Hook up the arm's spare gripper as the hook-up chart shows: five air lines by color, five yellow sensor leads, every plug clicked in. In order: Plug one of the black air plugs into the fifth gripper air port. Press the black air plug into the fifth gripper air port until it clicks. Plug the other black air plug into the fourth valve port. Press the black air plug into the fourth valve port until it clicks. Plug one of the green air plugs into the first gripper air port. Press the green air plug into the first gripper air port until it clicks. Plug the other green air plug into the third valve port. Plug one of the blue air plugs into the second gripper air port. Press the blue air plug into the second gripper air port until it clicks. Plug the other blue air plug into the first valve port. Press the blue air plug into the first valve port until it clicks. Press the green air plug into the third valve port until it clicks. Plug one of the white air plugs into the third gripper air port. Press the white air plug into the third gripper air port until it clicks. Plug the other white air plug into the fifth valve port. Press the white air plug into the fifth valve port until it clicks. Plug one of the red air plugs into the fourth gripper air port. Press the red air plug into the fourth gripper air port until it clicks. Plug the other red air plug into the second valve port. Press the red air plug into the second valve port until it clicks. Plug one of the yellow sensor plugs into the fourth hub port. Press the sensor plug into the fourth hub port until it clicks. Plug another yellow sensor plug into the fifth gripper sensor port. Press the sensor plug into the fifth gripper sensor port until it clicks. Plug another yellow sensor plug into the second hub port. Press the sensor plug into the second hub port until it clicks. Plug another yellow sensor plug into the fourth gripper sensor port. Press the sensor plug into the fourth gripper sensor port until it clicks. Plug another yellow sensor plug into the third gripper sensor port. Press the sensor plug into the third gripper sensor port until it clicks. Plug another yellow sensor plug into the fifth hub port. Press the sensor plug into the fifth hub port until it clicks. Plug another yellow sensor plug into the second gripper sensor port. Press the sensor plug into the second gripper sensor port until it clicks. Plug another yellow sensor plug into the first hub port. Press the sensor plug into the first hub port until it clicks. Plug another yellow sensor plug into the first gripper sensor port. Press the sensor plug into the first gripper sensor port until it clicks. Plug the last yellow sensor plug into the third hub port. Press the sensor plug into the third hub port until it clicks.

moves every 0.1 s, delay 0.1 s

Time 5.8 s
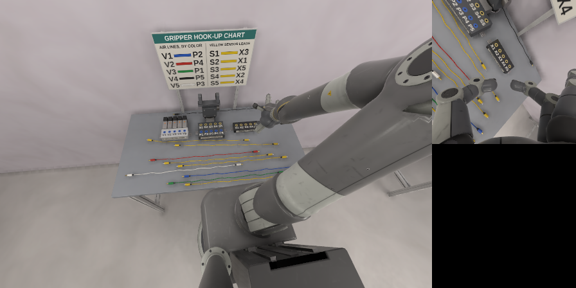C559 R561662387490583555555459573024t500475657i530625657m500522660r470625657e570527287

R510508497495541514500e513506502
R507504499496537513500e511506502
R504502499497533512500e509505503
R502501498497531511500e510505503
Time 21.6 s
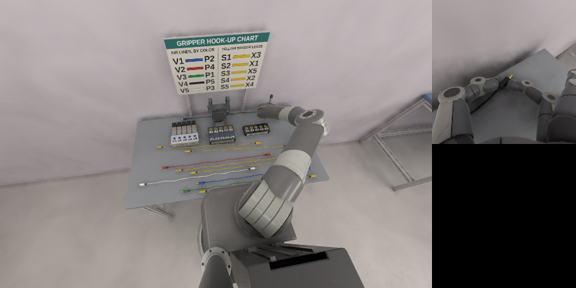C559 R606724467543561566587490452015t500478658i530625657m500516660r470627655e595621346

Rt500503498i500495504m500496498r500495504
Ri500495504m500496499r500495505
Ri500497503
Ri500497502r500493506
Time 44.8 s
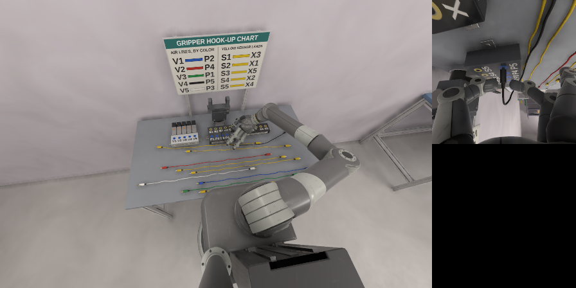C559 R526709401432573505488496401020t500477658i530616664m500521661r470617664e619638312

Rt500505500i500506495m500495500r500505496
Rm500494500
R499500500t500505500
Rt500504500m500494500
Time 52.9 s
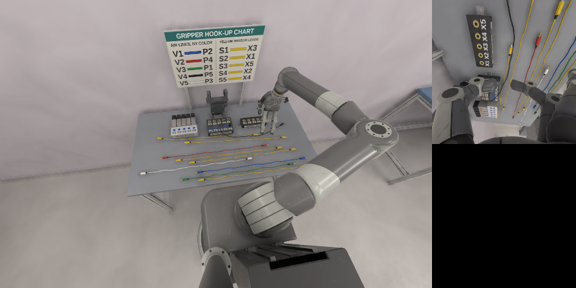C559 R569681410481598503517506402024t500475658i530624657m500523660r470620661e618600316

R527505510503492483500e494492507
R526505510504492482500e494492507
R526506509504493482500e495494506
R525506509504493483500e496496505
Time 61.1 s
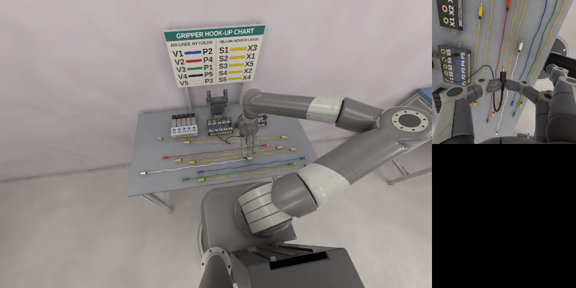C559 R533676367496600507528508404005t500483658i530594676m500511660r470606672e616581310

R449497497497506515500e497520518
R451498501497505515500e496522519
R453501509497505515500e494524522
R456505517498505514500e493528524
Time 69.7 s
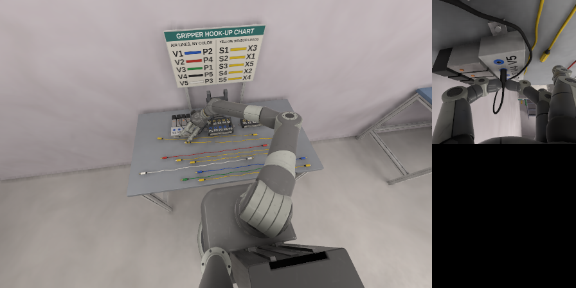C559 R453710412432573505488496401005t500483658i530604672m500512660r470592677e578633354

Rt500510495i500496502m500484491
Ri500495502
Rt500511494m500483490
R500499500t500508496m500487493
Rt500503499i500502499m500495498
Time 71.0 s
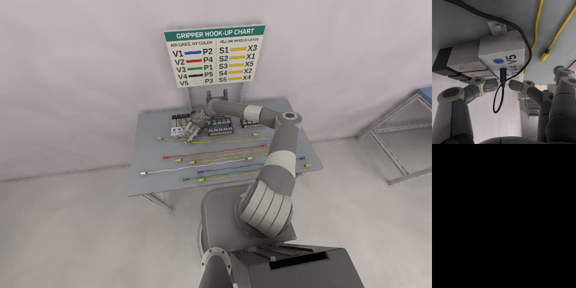C559 R453710412432573505488496401021t500476658i530609669m500521660r470605671e578633354

Ri500509493r500514490
Ri500506495
Rr500505495
R501499500
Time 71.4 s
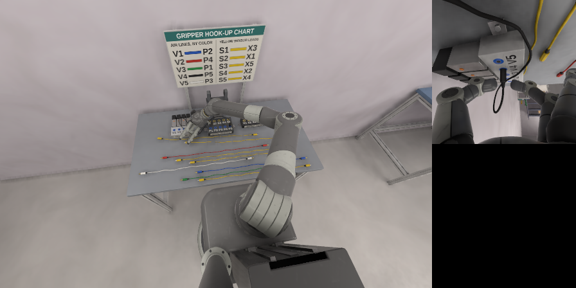C559 R453710412432573505488496401024t500475658i530623658m500523661r470622659e578633354

R503498499i500501499r500502498
R506495499
R510493499
R514488499
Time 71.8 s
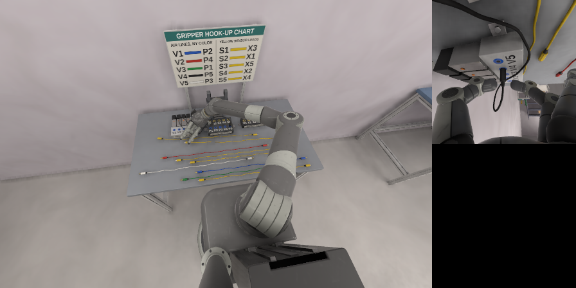C559 R454709412432573505488496401024t500475658i530624657m500523661r470625656e579632354

R518483499
R520475499
R521469498e519486490
R521465497500499499500
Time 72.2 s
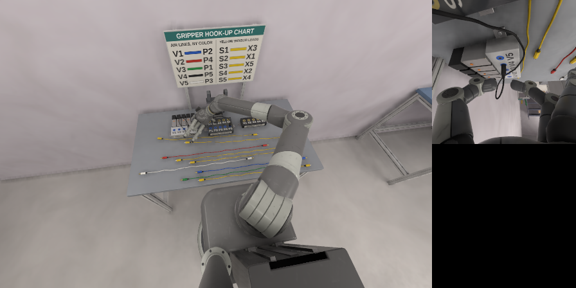C559 R462701412432573505488496401024t500475658i530624657m500523661r470625656e586627351

R521465495499499497500
R525471492499498495500
R532479488499497492500
R540488484499497489500e517470485
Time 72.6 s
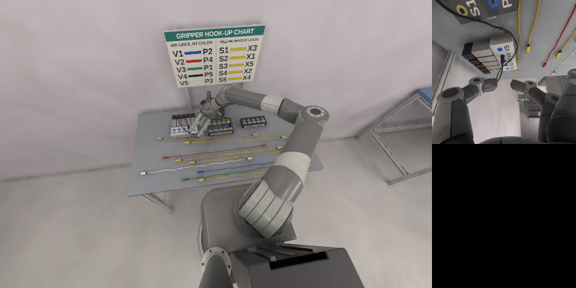C559 R472687409435576505489497401024t500475658i530624657m500523661r470625656e594616346

R545496481499496487500e516471484
R547500480499496486500e513470484
R548501480499496485500e511468483
R549502479499496484500e509469483
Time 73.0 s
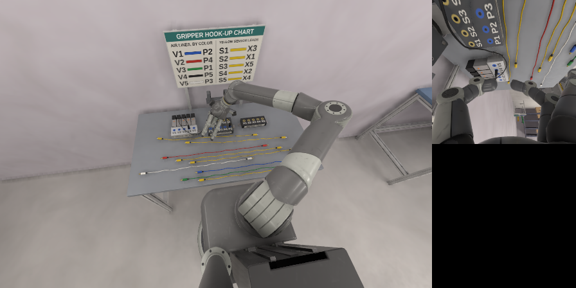C559 R492684401450586502493498400024t500475658i530624657m500523661r470625656e601603339

R549502479499496484500e508471483
R549502479499496484500
R549502479499496485500
R549502479498496485500e503473483
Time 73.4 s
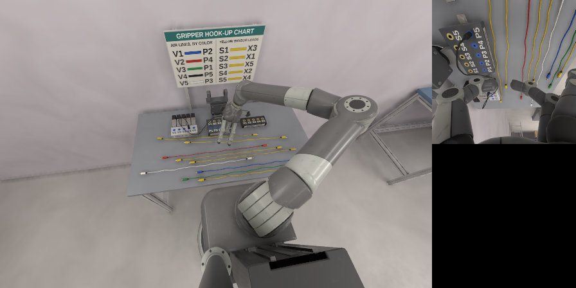C559 R514685392471596500499499400024t500475658i530624657m500523661r470625656e605589330

R549501479498496484500e503476483
R549502479499496484500e501476483
R549502479499496484500e500476483
R549502479499496485500e498477484
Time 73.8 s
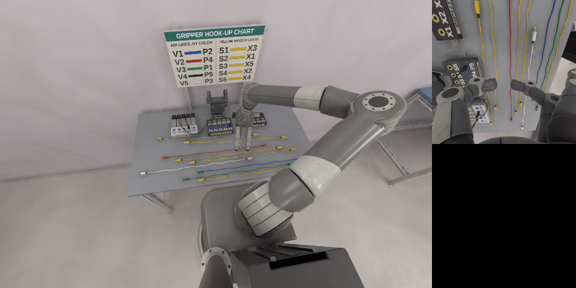C559 R534685384490599498504498400024t500475658i530624657m500523661r470625656e608579322

R549502480499497485500e498479484
R549502479499497484500e498481485
R549502479499496484500e498483486
R550503479499496484500e498484486
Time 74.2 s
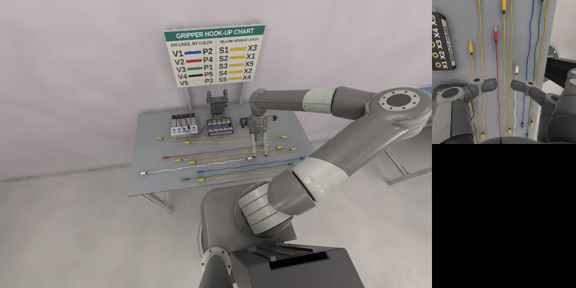C559 R559686373515599497509496400024t500475658i530624657m500523661r470625656e608570313

R549503479499497485500e498486487
R549502479499497485500e499488488
R548503479500496485500e499491489
R547505480500496485500e500495492
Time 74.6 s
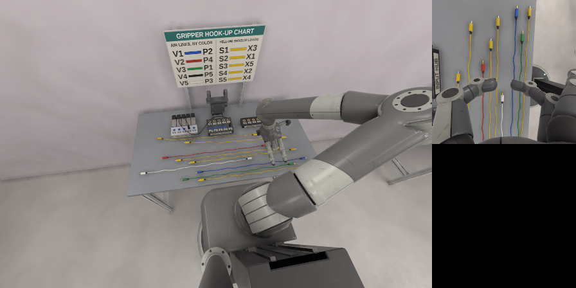C559 R582688364537593498513493401024t500475658i530624657m500523661r470625656e608564306

R545508481499497485500e502501496
R539515484499497487500e505509502
R533523486500498489500e508517507
R527530488500498491500e509525513
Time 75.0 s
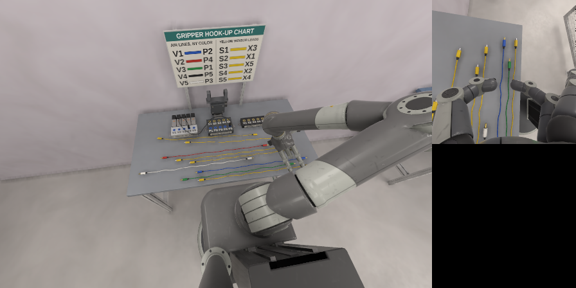C559 R602691356555583500517489402024t500475658i530624657m500523661r470625656e610564303

R522536490500498492500e511531516
R518536492500498493500e510534516
R516532494500498494500e508531513
R512526495500499495500e506525511
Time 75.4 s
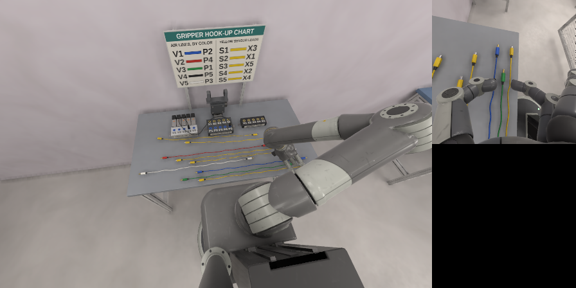C559 R612706351565576502518487403024t500475658i530624657m500523661r470625656e615577308

R508518496e504519506
R504509498500499498500
R501503499
hold
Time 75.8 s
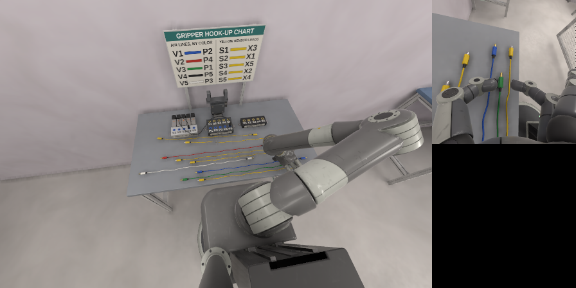C559 R617714349569573502519486403024t500475658i530624657m500523661r470625656e617585311

hold
hold
hold
R500503500501501500500
R500506500
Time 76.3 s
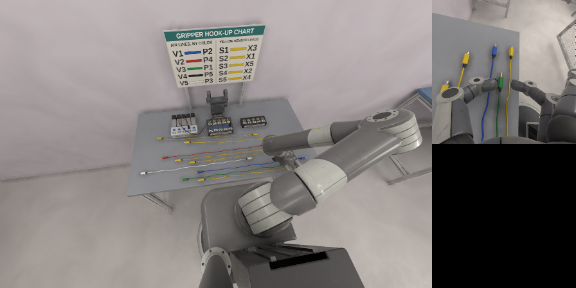C559 R617714350569572503519486403024t500475658i530624657m500523661r470625656e617585312

R500511500500501500500
R499514500500502500500
R499515500e502515506
R499515499500501500500e503516504
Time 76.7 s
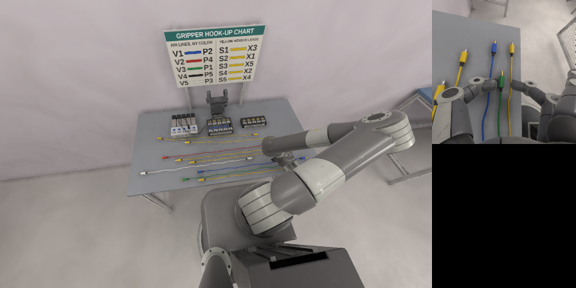C559 R617718350569572502516486402024t500475658i530624657m500523661r470625656e617589314

R500513499e502513503
R500510500
R500505500
R499503500
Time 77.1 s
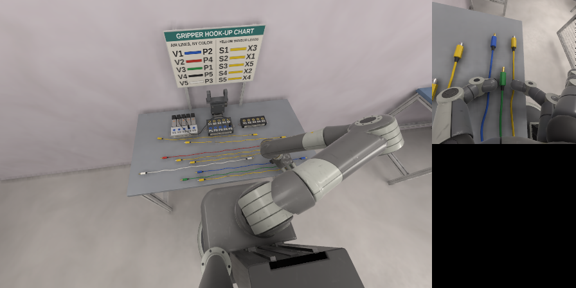C559 R617724349569572501515486402024t500475658i530624657m500523661r470625656e617595316

hold
R500503499
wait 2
Rt500503501m500495499
hold
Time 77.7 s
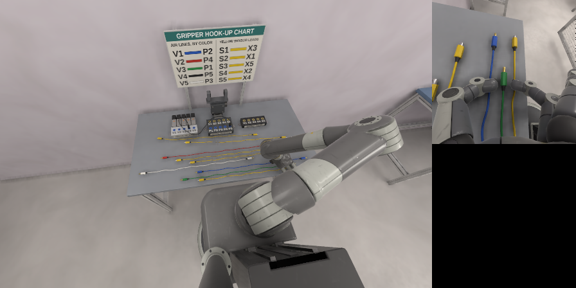C559 R617724350569572502516487402023t500476657i530624657m500523661r470625656e618595316

Rt500503501m500495500
Rt500503501m500495500
Rt500503500m500495500
Rt500503501m500495500
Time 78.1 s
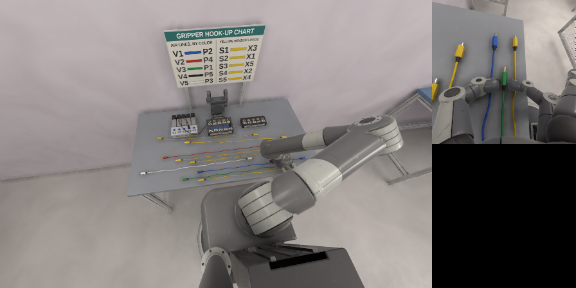C559 R617724350569572502516487402015t500479657i530624657m500517660r470625656e618595316

Rt500503500m500495500
Rt500503501m500495500
Rt500504501m500500499
Rt500499500m500499499
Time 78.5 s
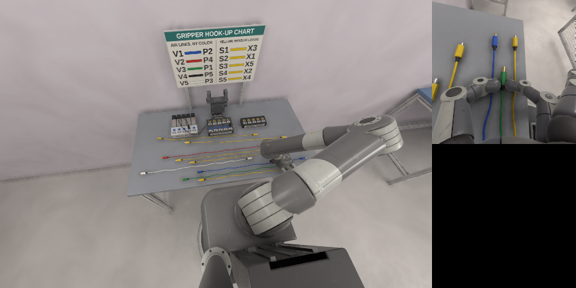C559 R617725350569572502516487402007t500481657i530624657m500512660r470625656e618595316

Rt500503498i500497502m500493496r500497503
Rt500502499i500495504m500493498r500495505
Ri500495505r500494505
Rt500503499i500496503m500493497
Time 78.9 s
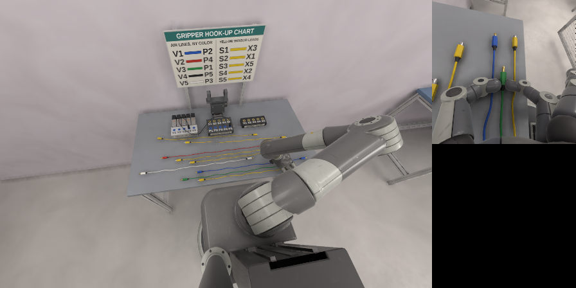C559 R617725350569572502516487402006t500482657i530622659m500512660r470623658e618595316

Rt500504498i500495504m500492496
R500500499r500496503
R499496499t500505498i500496503m500491495r500496503
R497489500500501501500t500506498m500490495r500495504
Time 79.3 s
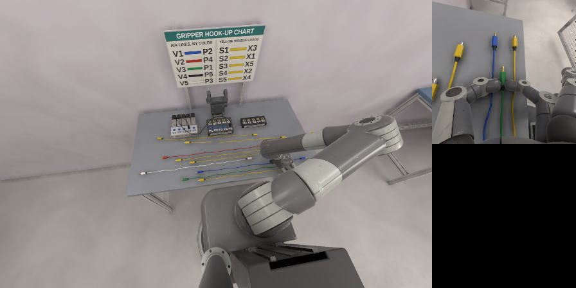C559 R617724350569572501515487402006t500482657i530617663m500511660r470618662e618595316

R494483503500501503500t500506497i500496503m500489494r500495503e500483492
R489476506500501506500t500507497i500493504r500493505e500477487
R482471509500502509500t500508496i500492505m500488493r500492505e498471485
R475466514500503512500i500492505m500487493r500492505e497467482
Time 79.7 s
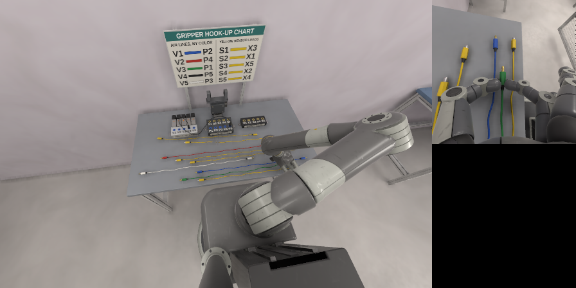C559 R613717351565576500515488402005t500482658i530612667m500511660r470611667e617588313

R469464517500503515500t500509496i500493504m500486492r500493504e496468480
R467464518500503517500t500509495m500485491e495471480
R466467519501503517500i500498501e497478481
R464473520501503517500t500510494i500501500m500484490r500501500e498488488
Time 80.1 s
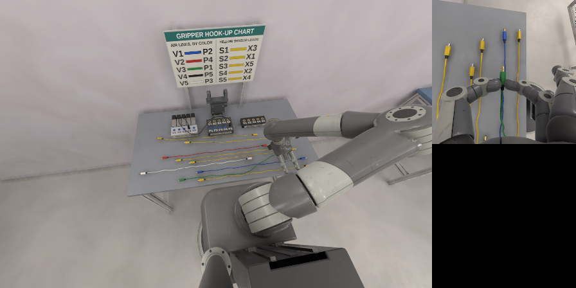C559 R600702358548588498513491401005t500482658i530603672m500511661r470603672e615574305

R461479521500503517500i500502499m500483490r500502499e500496495
R459487523500503516500t500511494m500482489e501505503
R456493524501504516500e503512509
R455496525501504516500t500512493m500481488e504517512
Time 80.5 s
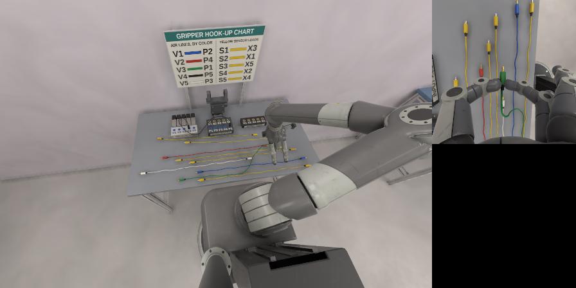C559 R582693367525597497510495401005t500482658i530604672m500511661r470604672e614571303

R454498525501503516500e503519514
R454499524501503516500i500499501m500480487r500499500e503522515
R454498524501503516500t500513492m500479486r500498501e502522516
R454498525501503516500e502526517
